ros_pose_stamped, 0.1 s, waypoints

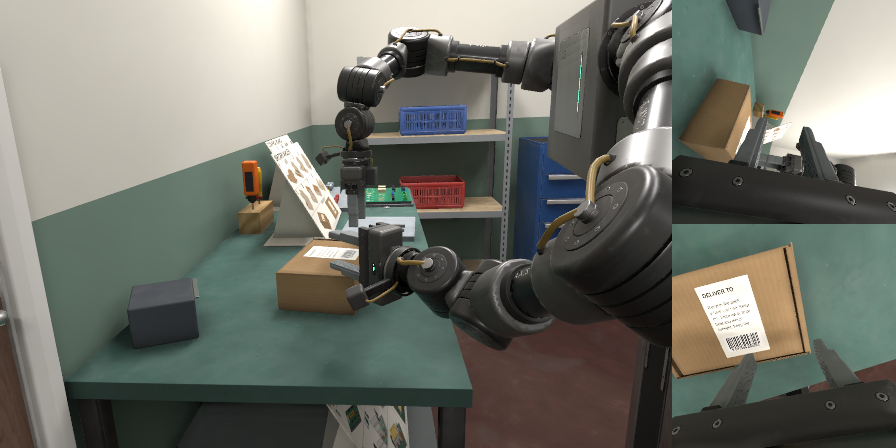R 537 -85 142, 1 1 -100, -2 -100 -1, 70. L 507 228 164, 81 -59 0, 0 0 100, 40. Base. Camera 329 951 396, 24 -94 -24, -97 -23 -4
right_pose: {position: {x: 0.5373, y: -0.0852, z: 0.1425}, orientation: {x: -1.000, y: 0.009, z: -0.003, w: 0.003}}
right_gripper: {position: 0.0700}
left_pose: {position: {x: 0.5072, y: 0.2282, z: 0.1640}, orientation: {x: 0.631, y: 0.319, z: 0.321, w: 0.630}}
left_gripper: {position: 0.0403}
base: {forward: 0.0000, left: 0.0000, turn_left: 0.000}

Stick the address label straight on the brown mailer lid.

right_pose: {position: {x: 0.5324, y: -0.1376, z: 0.1641}, orientation: {x: -1.000, y: 0.014, z: -0.001, w: 0.001}}
right_gripper: {position: 0.0699}
left_pose: {position: {x: 0.5086, y: 0.2283, z: 0.1636}, orientation: {x: 0.632, y: 0.320, z: 0.321, w: 0.629}}
